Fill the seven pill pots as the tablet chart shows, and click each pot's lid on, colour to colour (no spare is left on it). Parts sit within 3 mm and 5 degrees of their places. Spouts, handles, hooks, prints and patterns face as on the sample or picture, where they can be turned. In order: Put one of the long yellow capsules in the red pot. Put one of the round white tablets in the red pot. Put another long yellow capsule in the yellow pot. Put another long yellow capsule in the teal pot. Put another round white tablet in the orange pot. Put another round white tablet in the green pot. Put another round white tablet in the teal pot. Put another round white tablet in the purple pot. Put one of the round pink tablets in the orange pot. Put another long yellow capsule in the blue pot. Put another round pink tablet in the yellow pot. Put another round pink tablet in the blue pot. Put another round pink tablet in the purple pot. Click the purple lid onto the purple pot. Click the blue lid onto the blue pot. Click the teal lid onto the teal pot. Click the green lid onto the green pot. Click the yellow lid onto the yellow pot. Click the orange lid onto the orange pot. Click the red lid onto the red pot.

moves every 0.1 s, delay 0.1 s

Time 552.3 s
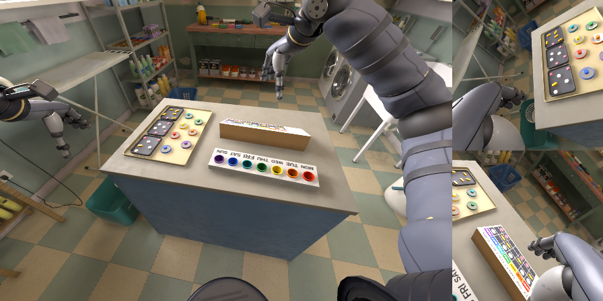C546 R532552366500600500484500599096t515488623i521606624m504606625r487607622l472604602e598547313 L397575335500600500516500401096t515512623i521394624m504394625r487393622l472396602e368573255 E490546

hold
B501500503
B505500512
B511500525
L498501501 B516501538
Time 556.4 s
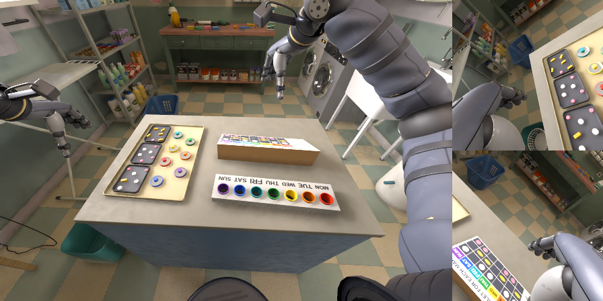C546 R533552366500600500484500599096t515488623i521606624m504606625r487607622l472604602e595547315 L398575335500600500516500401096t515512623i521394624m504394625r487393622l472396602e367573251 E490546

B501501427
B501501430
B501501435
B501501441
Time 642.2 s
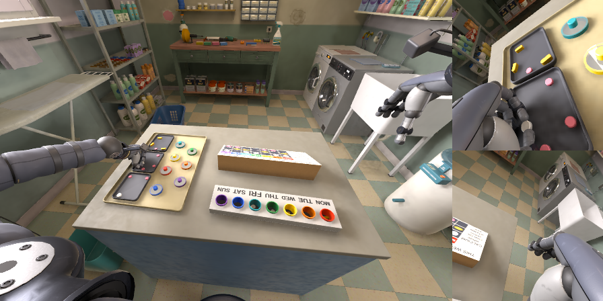C542 R596553330500600500535500594096t515488623i521606624m504606625r487607622l472604602e626549252 L405637379501600501509501400004t518467606i519440607m507456572r490460564l479461557e373558288 E520542

Lm500500497r500500497l501500497
Lm500500497
Li500505499m500500497r500500497
Lm500500497r500500497l500500498
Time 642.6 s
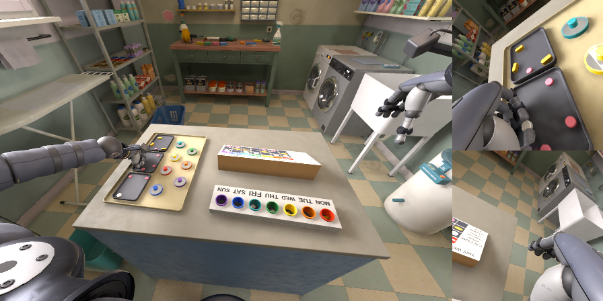C542 R596553330500600500535500594096t515488623i521606624m504606625r487607622l472604602e626549252 L405637379501600501509501400004t518467606i519440607m507456568r491460561l480461555e373558288 E520542

L500500499
L499497499t500496498m500500497r499499497l500499498
L499493500
L500490501
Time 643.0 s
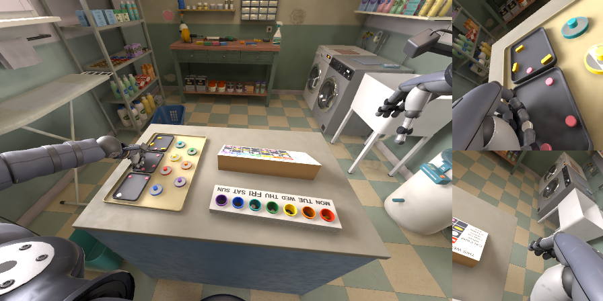C542 R596553330500600500535500594096t515488623i521606624m504606625r487607622l472604602e626549252 L405637378500600500509500400004t518467606i518441608m507456565r490460558l479460553e373558287 E520542

L501484500m500499498r500499499l500499499
L501476499
L509471494
L523472486500499500500r500498499l500499499
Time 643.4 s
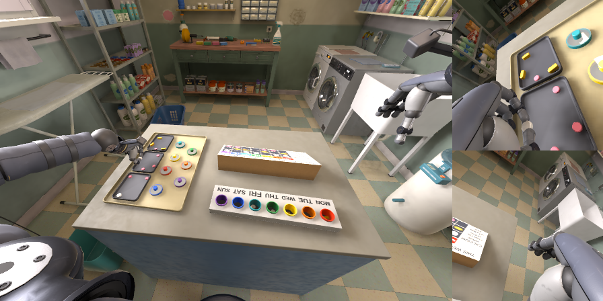C542 R596553330500600500535500594096t515488623i521606624m504606625r487607622l472604602e626549252 L406628378500600500509500400004t518467606i518441608m507455563r490459557l479459551e372556286 E520542

L536479479500498500500
L544490475
L549497473499498500500
L549500472499498500500
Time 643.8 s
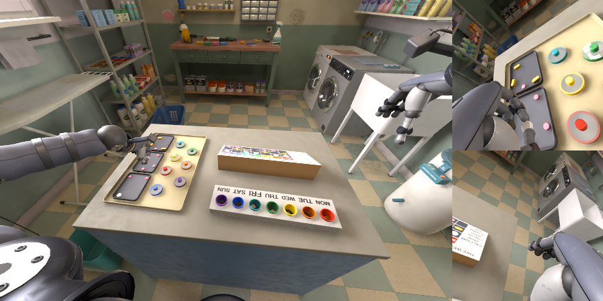C542 R596553330500600500535500594096t515488623i521606624m504606625r487607622l472604602e626549252 L422621369500600501511501401004t518467606i518441608m507455563r490457556l478458551e371555284 E520542

L548501472500498500500
L548501472500498500500e511511523
L549500472499498500500e516512528
L549499473499498500500e521515532
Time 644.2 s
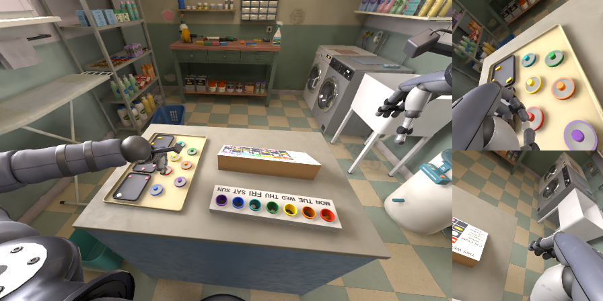C542 R596553330500600500535500594096t515488623i521606624m504606625r487607622l472604602e626549252 L443621356500600501515501401004t518467606i518441608m507455563r490457556l478458551e375559292 E520542

L549501472499498500500e526518535
L549501472500497500500e532520538
L548500472e539519539
L548500473500498500500
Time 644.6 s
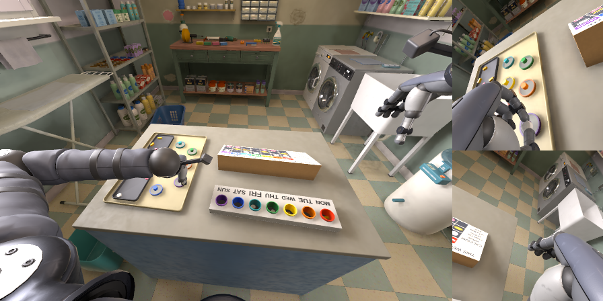C542 R596553330500600500535500594096t515488623i521606624m504606625r487607622l472604602e626549252 L464621344500600501519501402004t518467606i518441608m507455563r490457556l478458551e386566306 E520542

L549500472499498500500
L549500472499498500500e558521534
L546503473499498500500e560509531
L541508476500498500500e557497527
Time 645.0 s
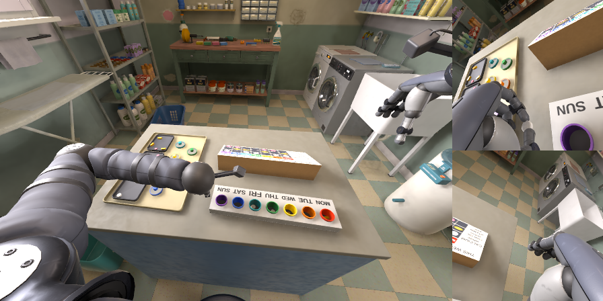C542 R596553330500600500535500594096t515488623i521606624m504606625r487607622l472604602e626549252 L487622330500600500522500402004t518467606i518441608m507455563r490457556l478458551e414576325 E520542

L530512483t499497499i501505497e544493518
L515516491500499500500e524491510
L504515497e509494504
hold
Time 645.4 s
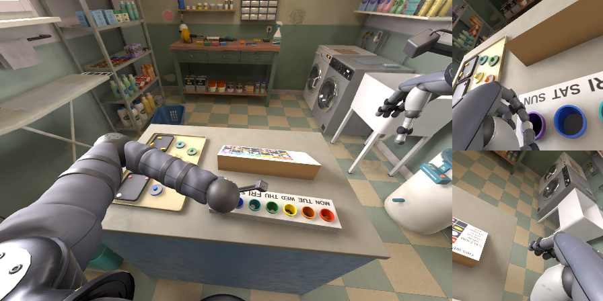C542 R596554330500600500535500594096t515488623i521606624m504606625r487607622l472604602e626549252 L495627326500600501524501403004t518467606i518441608m507455563r490457556l478458551e426573330 E520542

hold
hold
hold
Lt500498499i501502499
